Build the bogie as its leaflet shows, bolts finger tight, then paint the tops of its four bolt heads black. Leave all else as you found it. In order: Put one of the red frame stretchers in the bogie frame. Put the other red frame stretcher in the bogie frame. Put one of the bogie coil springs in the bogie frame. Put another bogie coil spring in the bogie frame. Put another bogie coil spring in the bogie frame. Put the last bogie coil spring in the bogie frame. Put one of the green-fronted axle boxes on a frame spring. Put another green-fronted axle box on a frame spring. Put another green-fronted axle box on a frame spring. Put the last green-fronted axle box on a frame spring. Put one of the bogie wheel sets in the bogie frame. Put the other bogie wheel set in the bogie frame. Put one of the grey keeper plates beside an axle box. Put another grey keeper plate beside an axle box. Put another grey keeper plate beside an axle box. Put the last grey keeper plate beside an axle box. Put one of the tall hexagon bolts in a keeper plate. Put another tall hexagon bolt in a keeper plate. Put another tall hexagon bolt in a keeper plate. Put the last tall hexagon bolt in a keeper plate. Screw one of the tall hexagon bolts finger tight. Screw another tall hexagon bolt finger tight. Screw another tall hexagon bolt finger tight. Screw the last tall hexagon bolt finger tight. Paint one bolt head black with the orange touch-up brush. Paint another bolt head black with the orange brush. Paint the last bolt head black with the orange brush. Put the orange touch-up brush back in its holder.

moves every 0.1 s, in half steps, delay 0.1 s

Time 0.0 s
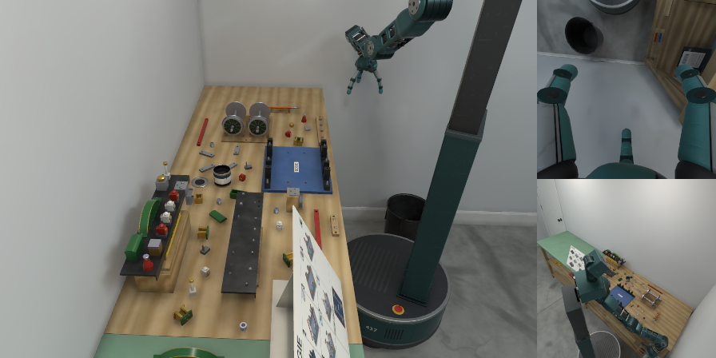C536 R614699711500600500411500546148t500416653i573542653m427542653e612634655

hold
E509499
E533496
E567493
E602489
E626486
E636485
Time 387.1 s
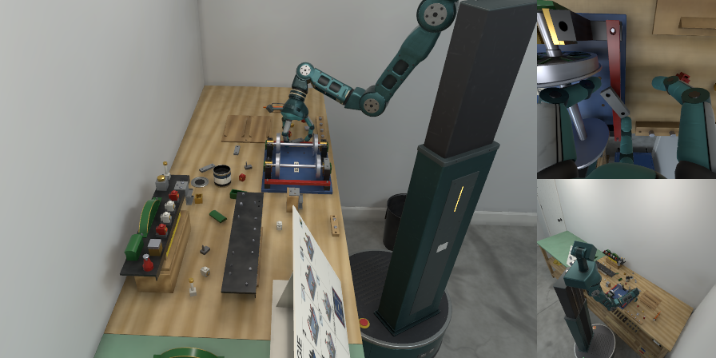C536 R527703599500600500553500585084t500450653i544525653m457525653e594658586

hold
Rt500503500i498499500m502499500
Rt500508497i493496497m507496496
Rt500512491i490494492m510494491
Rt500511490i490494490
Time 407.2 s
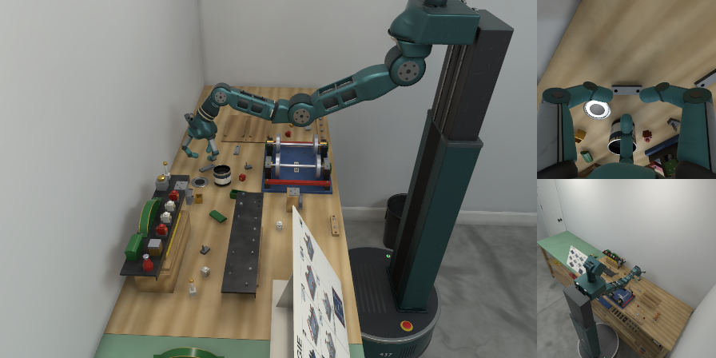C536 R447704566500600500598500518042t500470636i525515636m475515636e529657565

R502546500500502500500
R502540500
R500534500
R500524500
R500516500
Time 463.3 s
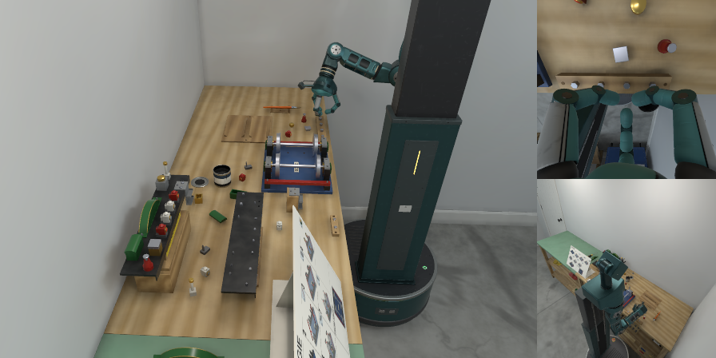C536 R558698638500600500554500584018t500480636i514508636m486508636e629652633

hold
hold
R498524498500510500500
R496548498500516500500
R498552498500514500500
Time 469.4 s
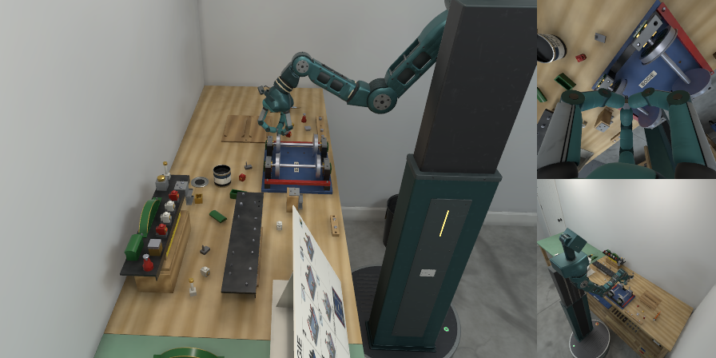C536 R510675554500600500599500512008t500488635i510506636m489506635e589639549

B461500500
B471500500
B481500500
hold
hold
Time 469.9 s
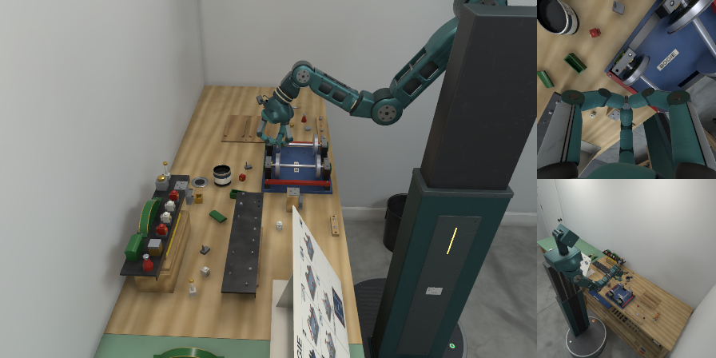C536 R509675540500600500599500512008t500488635i510506636m489506635e588639536

hold
R487510508 B499500500
R474524505
R466546504
R466564506500500502500
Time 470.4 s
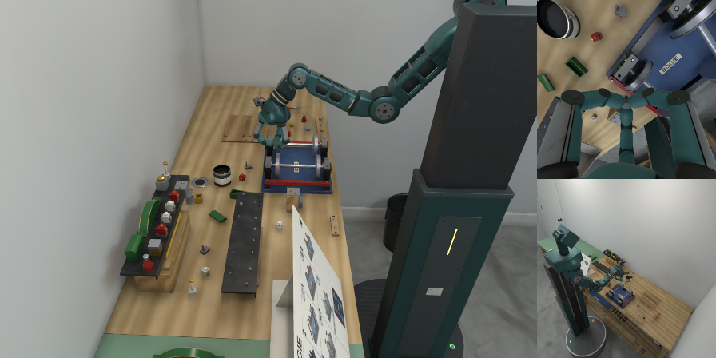C536 R505680542501600500599499512008t500488635i510506636m489506635e585637536

R479564509
R493550505i495496496m505496497
R500526502
Ri495496496m505496496
Ri495496496m505496496
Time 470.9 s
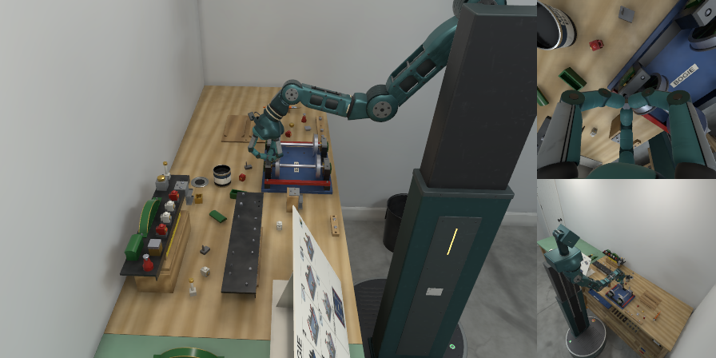C536 R502690543500600499599500512008t500488635i510506636m489506636e585637536

R500500498i495496496m505496496
Ri495496496m505496496
R500504498502500500500t500503498i495495496m505496496
R500508496i495495496m505496496
R501506494i495495496m505496496
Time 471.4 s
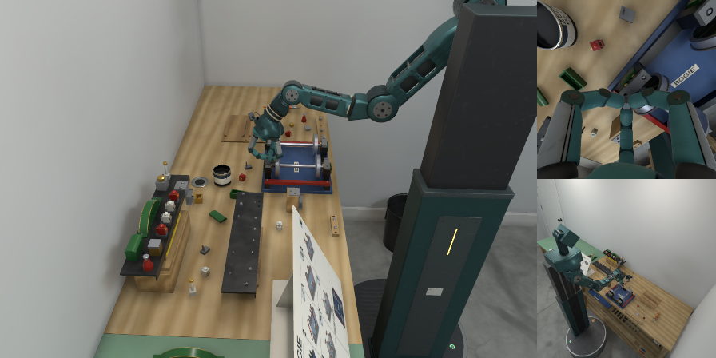C536 R502691542500600500599500512008t500488635i510506636m489506636e585637535

Ri495495496m505496496
Ri495495496m505496496
Ri495495496m505496496
Ri495495496m505496496
Ri495495496m505496496
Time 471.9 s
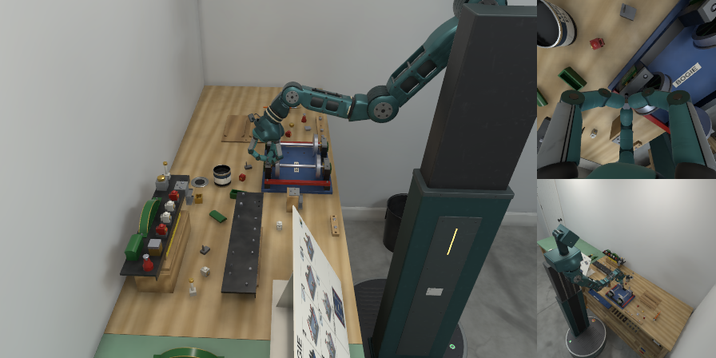C536 R502691542500600500599500512008t500488635i510506636m489506636e585637535

R500500502i495495496m505496496
Ri495495496m505496496
Ri495495496m505496496
R500500500i495495496m505495496
Ri495495496m505495496
Ri495495496m505495496
R500500500500500502500i495495496m505495496
Ri495495496m505495496
R500502502502500502500i495495496m505495496
R500506502i495495496m505495496
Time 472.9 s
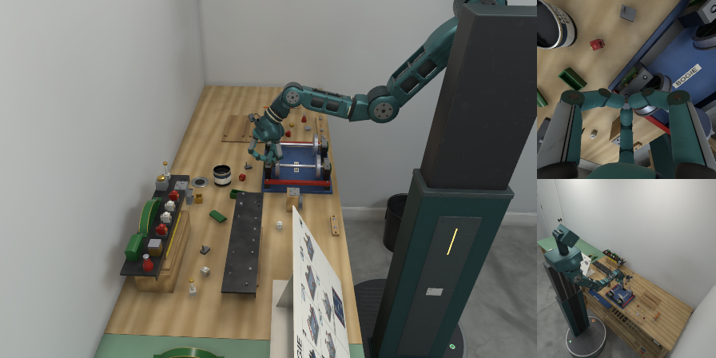C536 R502691542499600501599501512008t500488635i510506636m489506636e585637535

R500508500i495495496m505495496
R502508500i495495496m505495496
R500506500i495495496m505495496
R500508500i495495496m505495496
R500506500i495495496m505495496
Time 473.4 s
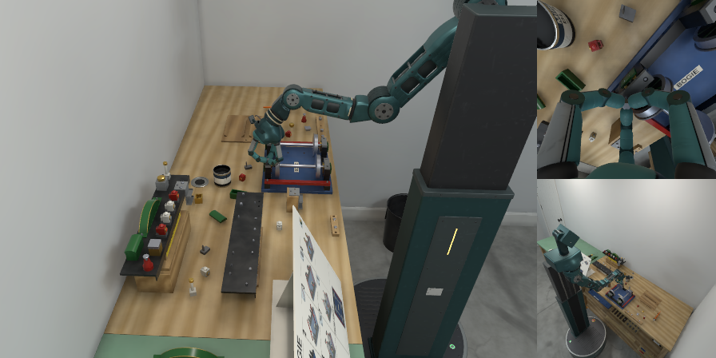C536 R502693542499600501599501512008t500488635i510506636m489506636e586637535

R500506500i495495496m505495496
R500506500i495495496m505495496
R500506500i495495496m505495496
Ri495495496m505495496
Ri495495496m505495496
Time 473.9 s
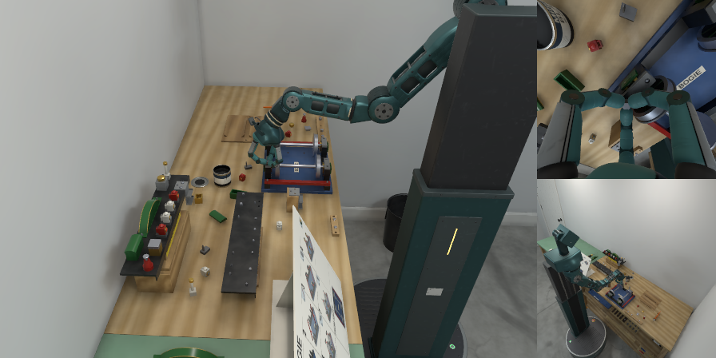C536 R502695542499600501599501512008t500488635i510506636m489506636e586637535

Ri495495496m505495496
Ri495495496m505495496
Ri495495496m505495496
Rt500502499i498497498m503497498
Rt500500499i499500500m501500500
Rt500499500i501500500m499500500
Rt500498500i501501500m498501500
Rt500498500i502501500m498501500
Rt500497500i503502500m498501500
Rt500497500m497501500
Ri503502500m498501500
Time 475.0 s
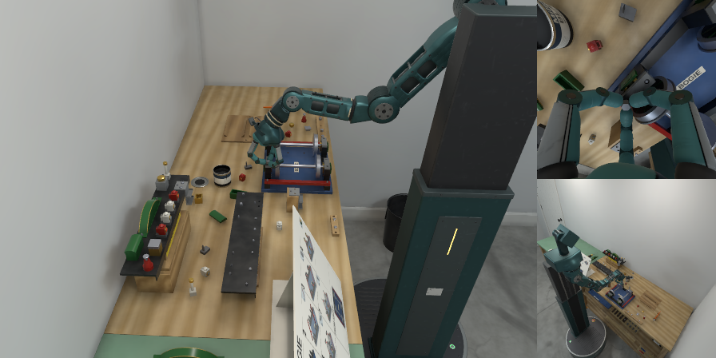C536 R502695542499600501599501512014t500484636i513507636m486508636e586637535

hold
R500500500t500499501
R500494500
R500486500i501500501
R500468500
R500446500
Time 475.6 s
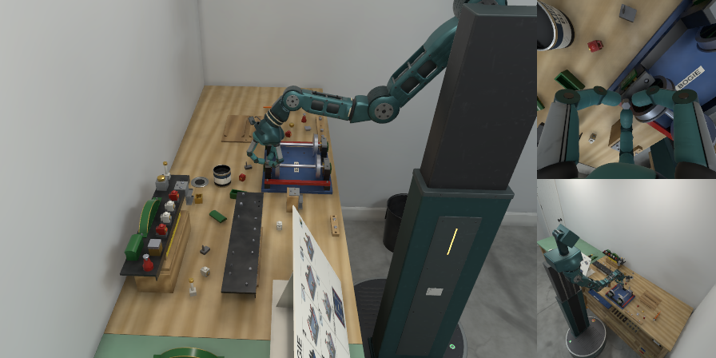C536 R502694542499600501599501512019t500482637i515509636m485509636e586637535

R500446500
R502470500
hold
R500500500
hold
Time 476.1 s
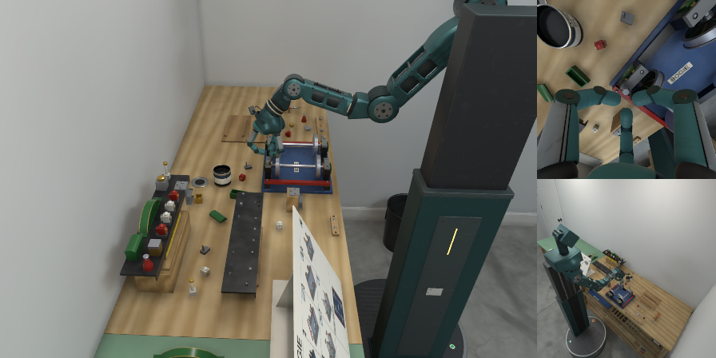C536 R502685542499600501599501512019t500482637i516509637m485509636e585637535

R507500509
R519500526
R538500552
R557500576498502500500
R571500592498504500500
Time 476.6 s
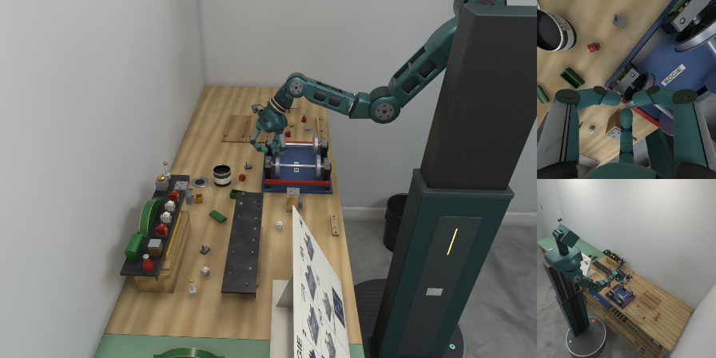C536 R507685549499600501599501512019t500482637i516509637m485509636e591640539

R574500598
R574500598500506498500
R572502596500506498500
R572502594500508498500
R572500596500508498500
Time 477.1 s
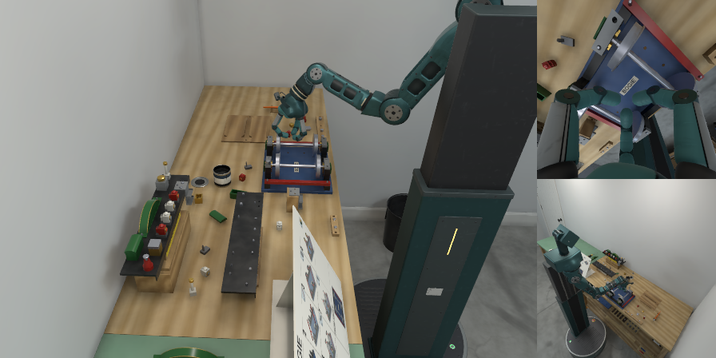C536 R524685571499600500600501508019t500482637i516509637m485509636e600644545

R574500598500508498500
R574500598500508498500
R574506596500510498500
R572510596500510498500
R567528589500508500500
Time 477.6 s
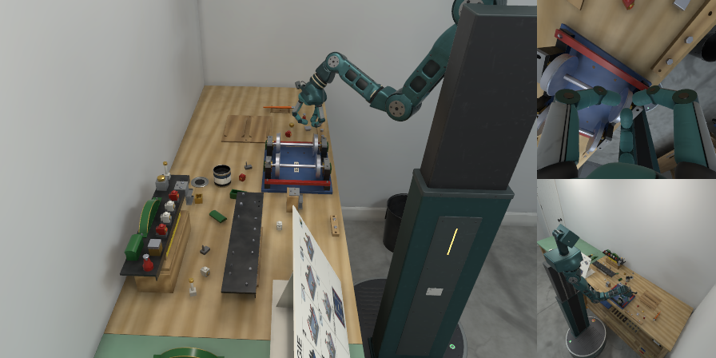C536 R545686598499600499600501500019t500482637i516509637m485509636e609645555

R560552582500508500500
R545566559
R524562533
R509544511502502500500
R502522500
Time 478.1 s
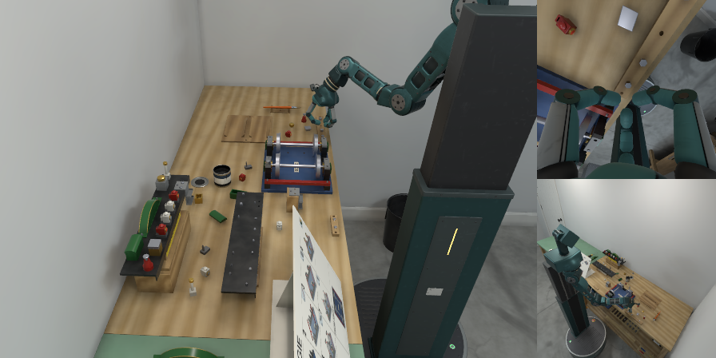C536 R556699614500600499600500495019t500482637i516509637m485509636e612644559

hold
hold
hold
R500522502502498498500
R500542500
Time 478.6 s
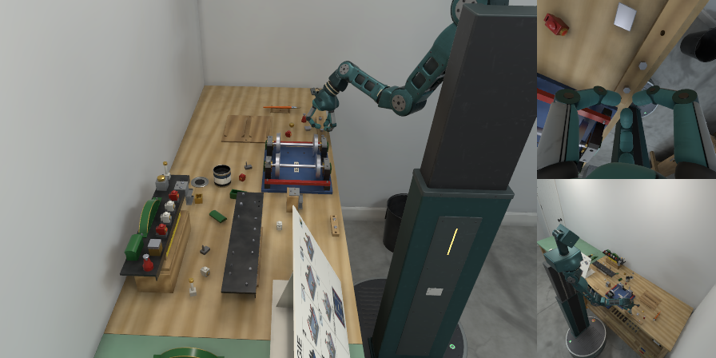C536 R556700613499600500600501494019t500482637i516509637m485509636e612644559

R500548498
R500538500
R500526500
R500516500
hold
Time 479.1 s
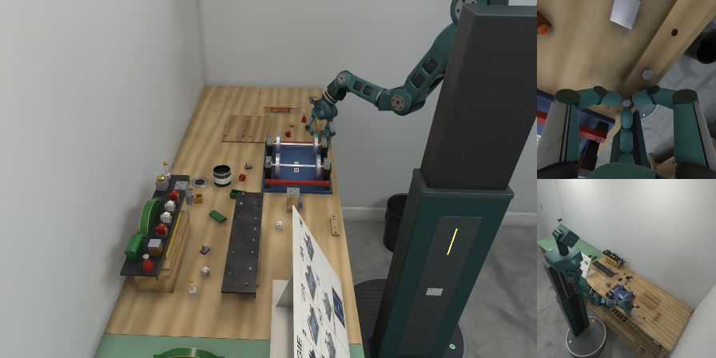C536 R556710613501600500600499495019t500482637i516509637m485509636e612644559

R500502500
hold
Rt500505500i495497500m504498501
hold
Rt500505500m504498500
Rt500504500i495497500m505497500
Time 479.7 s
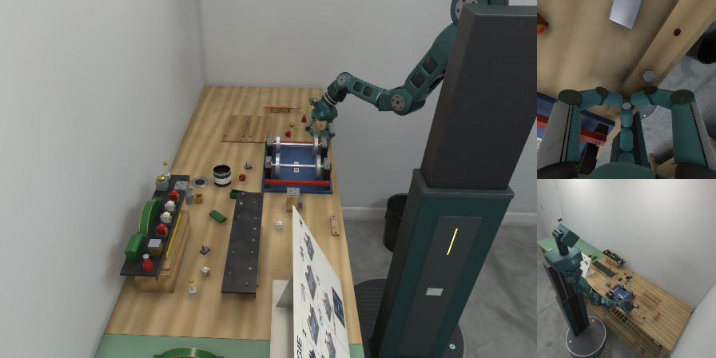C536 R556711613500600500600500495011t500486637i512507637m488507637e612644559

Rt500499500i499500500m501500500
Rt500501498i497498497m503498497
Rt500503496i495497495m505497495
Rt500505496i493496494m507496494
Ri494496496m506496496
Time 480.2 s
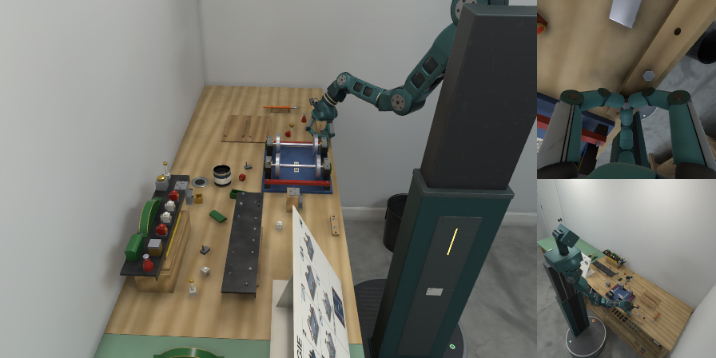C536 R556711613500600500600500495008t500488635i510506636m489506635e612644559

Rt500504498
hold
hold
R500492500
R500484500
R500480500
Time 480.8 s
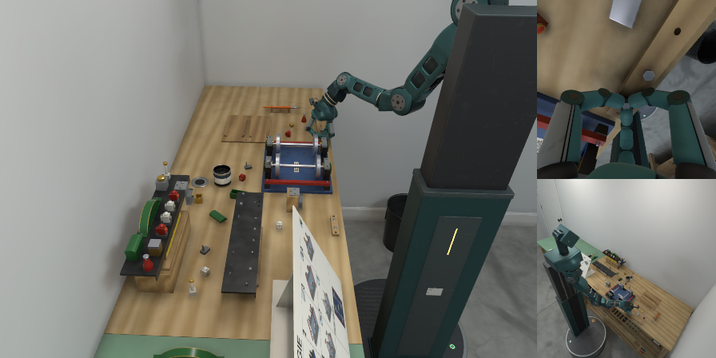C536 R556710613500600500600500495007t500488635i510506636m489506636e612644559

R500476500
R500456500
R496432498
R483410492
R466402482500502500500
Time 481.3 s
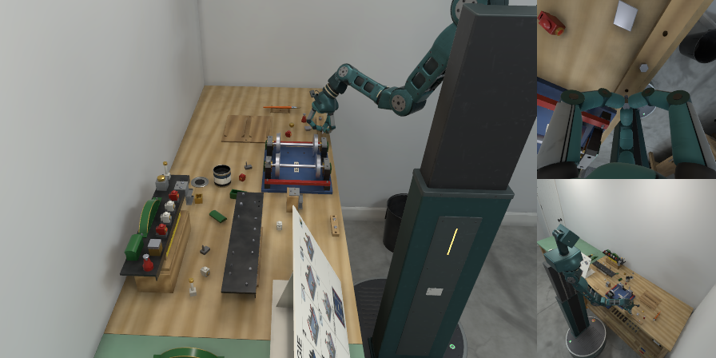C536 R556698613500600500600500495007t500488635i510506636m489506636e612644559

R442410471500504500500
R425430463500506498500
R408452454498506500500
R399472449498508500500
R397488448500508500500
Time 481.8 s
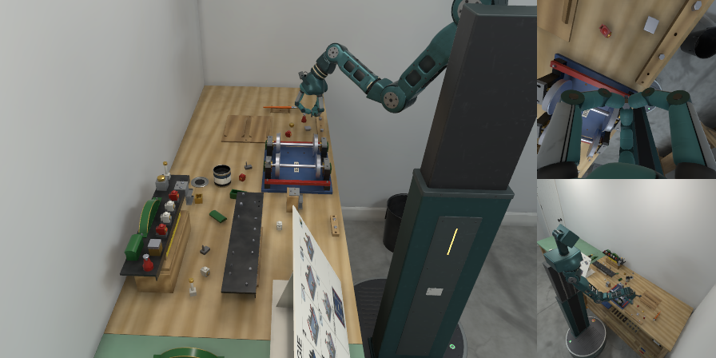C536 R541681606500600500600500492007t500488635i510506636m489506636e603641559

R397496448500510500500
R397500448500512502500
R399504447500512502500
R410520452500510502500
R425540463500510502500
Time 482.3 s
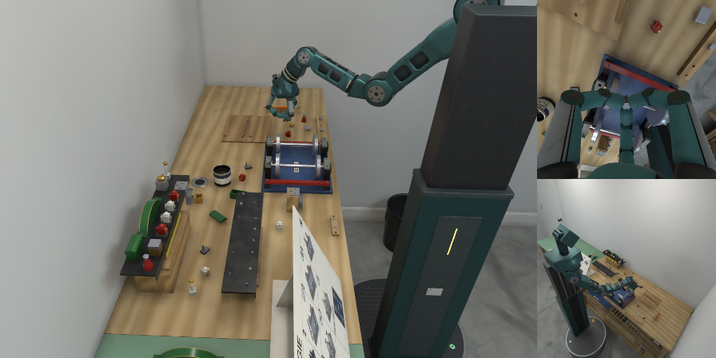C536 R512680591501600500598499482007t500488635i510506636m489506636e584632556

R457552479
R485548494
R502532502
hold
hold
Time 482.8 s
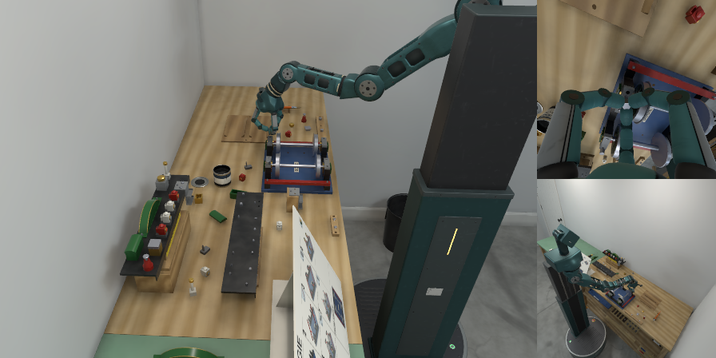C536 R504690587500600500598500478007t500488635i510506636m489506636e581629555

hold
R500504500502500500500
R502508500504500498500
hold
hold
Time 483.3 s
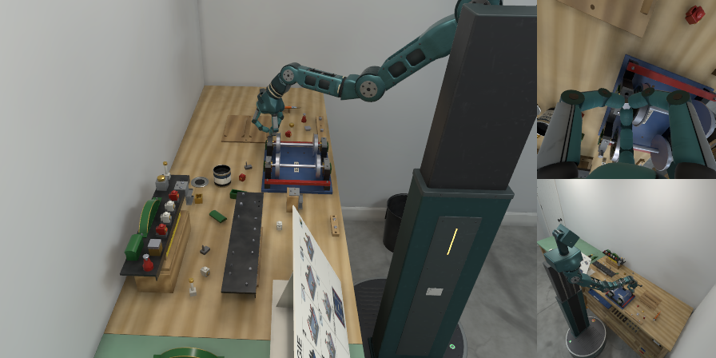C536 R505691587501600502598500478007t500488635i510506636m489506636e581629554

hold
R500500502502500498500
R498500502
R498500502502500498500
hold
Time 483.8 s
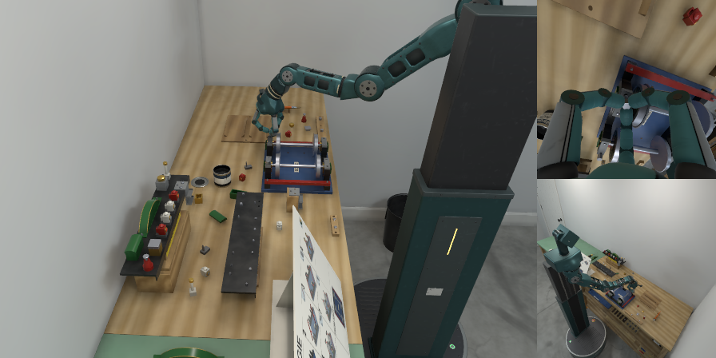C536 R504691588502600503598499478007t500488635i510506636m489506636e580629554

hold
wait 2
R500502498500500498500
R500504498
R500506500
R500506500t500503499i494496496m506496496
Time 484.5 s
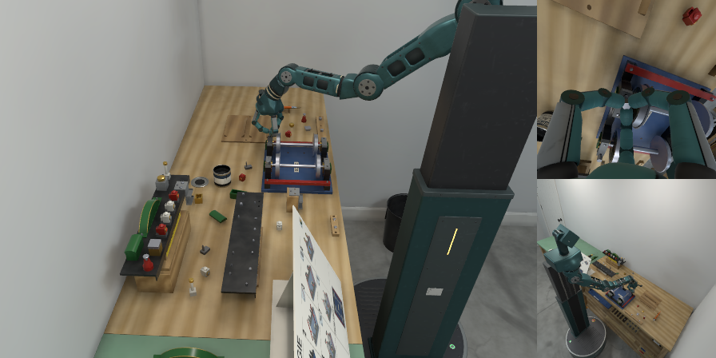C536 R505692588503600503598497478007t500488635i510506636m489506636e579628554

R500506500
R500504500
R500504500
R500504500
R500506500
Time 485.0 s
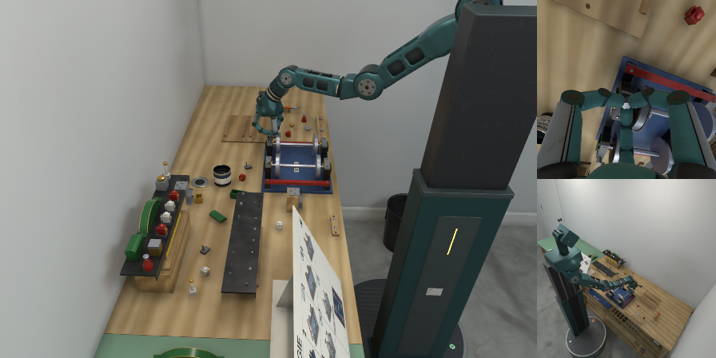C536 R505693588503600503598497478007t500488636i510506636m489506636e579628554

R500508500
R500506500i494495496m505496496
R500504500i495495496m505495496
Ri495495495m505495496
Ri495495495m505495496
Ri495495495m505495496
Ri496496497m504496497
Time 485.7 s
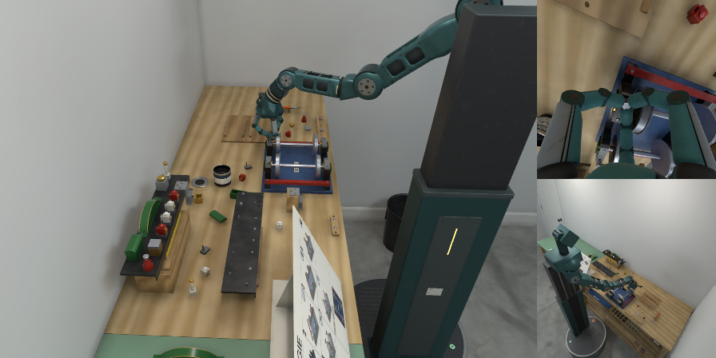C536 R504694588503600503598498478009t500487636i511506636m489507636e579628555

Rt500501499i498499499m502499499
Rt500499500i501500500m499500500
Rt500498500m499501500
Rt500498500i502501500m498501500
Rt500497500i502501500m498501500
Rt500496500i504502500m497502500
R500500500t500497500
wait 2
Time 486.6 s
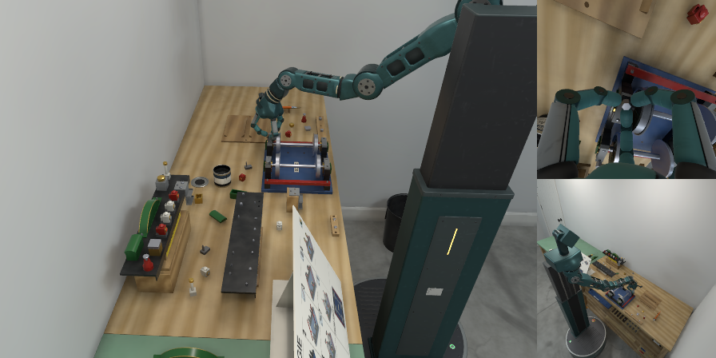C536 R504695588503600503598497478018t500482636i515509636m485509636e579628555

R500498500
R500490500
R500478500
R500456500
R500442500
R502456500
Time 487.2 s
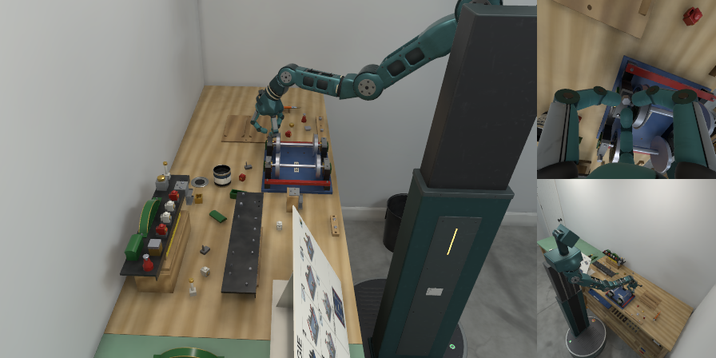C536 R504688588503600503598498478019t500482636i515509636m485509636e580628554

hold
R502500500
hold
hold
hold
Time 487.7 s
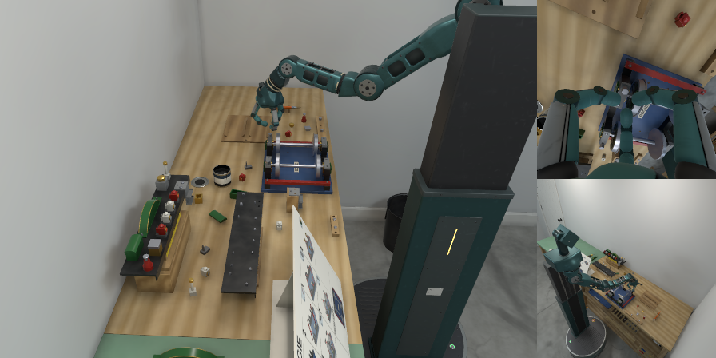C536 R504685588503600503598497478019t500482636i515509636m485509636e580628554

R518500512500498500500
R538500528498496500500
R566500549498492500500
R586498564498490502500
R599500573498490502500
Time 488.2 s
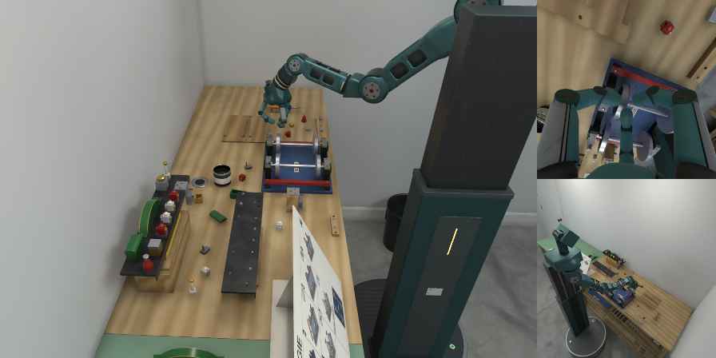C536 R514685594503600502598498482019t500482636i515509636m485509636e585631556

R601500573498490502500
R599500571498490500500
R597502571498490500500
R597508571498492500500
R597518569498494500500
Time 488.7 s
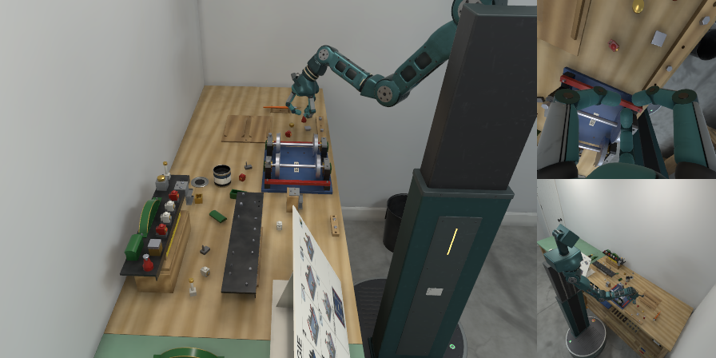C536 R539685613501600501600500491019t500482636i515509636m485509636e600638563

R588540564498494500500
R575562554
R546566535500498500500
R520556516
R504532504
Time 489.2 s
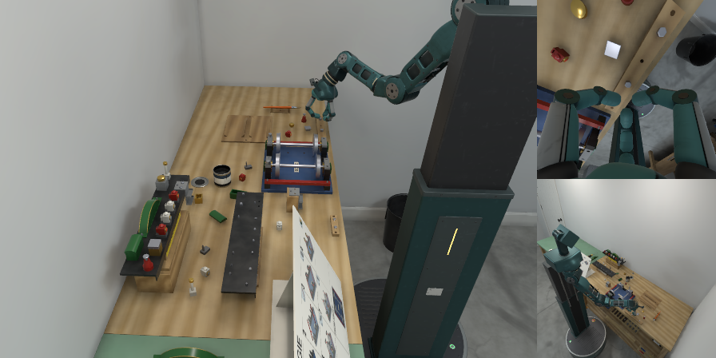C536 R557698626500600500600500494019t500482636i515509636m485509636e609639569

R502512500
hold
hold
R500524500500490500500
R498548500500484500500
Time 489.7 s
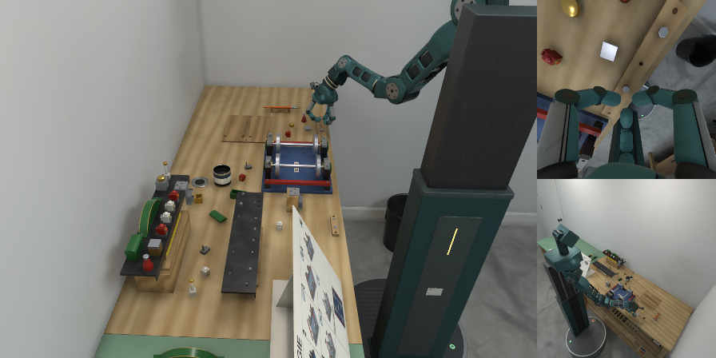C536 R557700626500600500600500495019t500482636i515509636m485509636e609639569

R498552500500488500500
R498538500
R500526500
R502516500
hold
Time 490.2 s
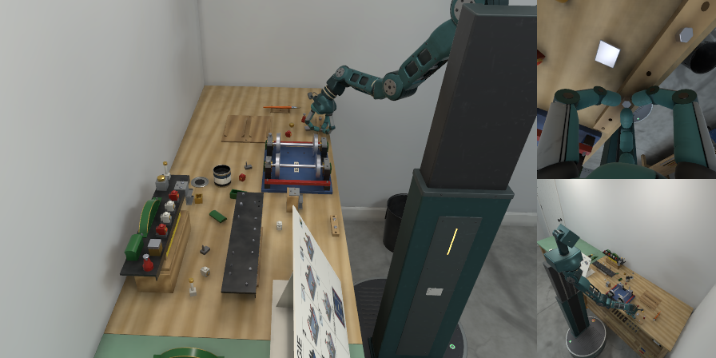C536 R557711626500600500600500502019t500482636i515509636m485509636e608637571

R500502500
Rt500503500i498499500m502499500
Rt500505500i496498500m504498500
hold
Rt500504500i496498500m504498500
Rt500504500i496498500m504498500
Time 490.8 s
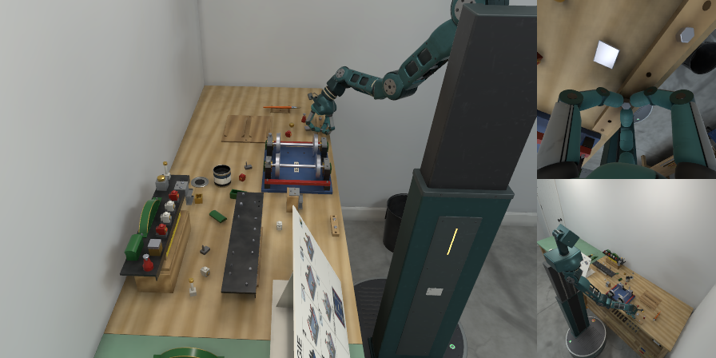C536 R557711626500600500600500502011t500487636i512507636m488507636e608637572

Rt500499500i499500500m501500500
Rt500501498i497498497m503498497
Rt500503497i495497495m505497495
Rt500504497i494497495m506497495
Ri495497497
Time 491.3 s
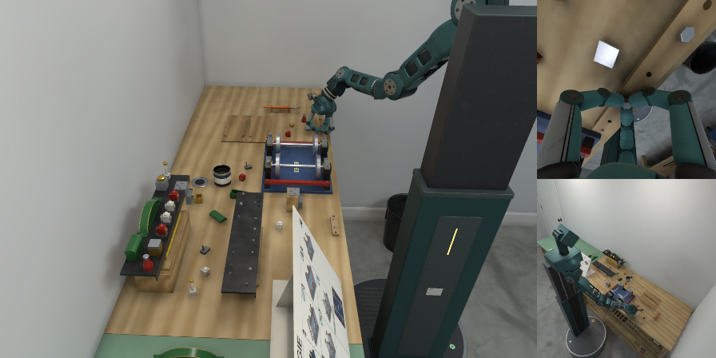C536 R557711626500600500600500502008t500487635i511506635m489506635e608637571

Rm505497497
hold
hold
R500492500
R500484500
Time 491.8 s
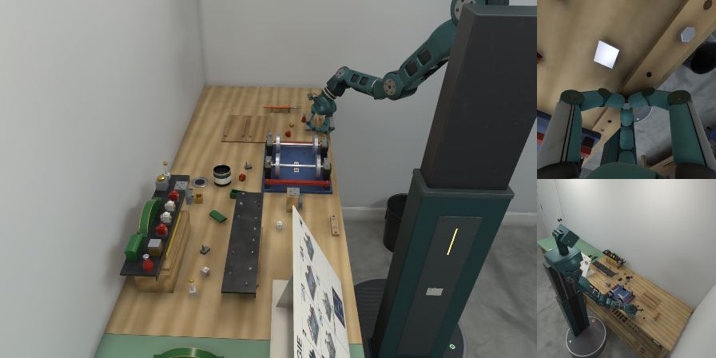C536 R557711626500600500600500502008t500488635i511506635m489506635e608637571

R500480500
R500476500
R500456498
R499432494500498500500
R499414474500494500500
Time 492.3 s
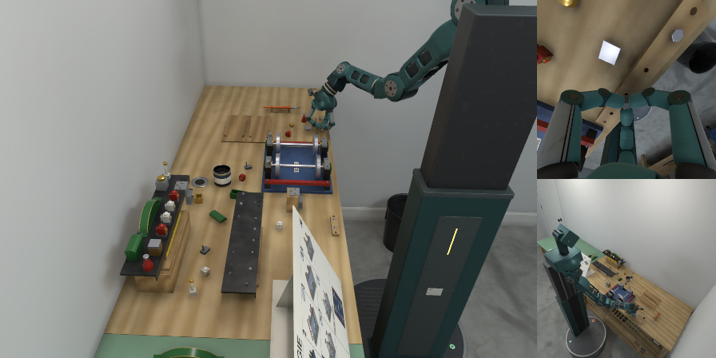C536 R557703626500600500600500502008t500488635i511506635m489506635e609638569

R498410452500490500500
R497426424500486498500
R495444404498482498500
R493466390498478498500
R492482384498476500500
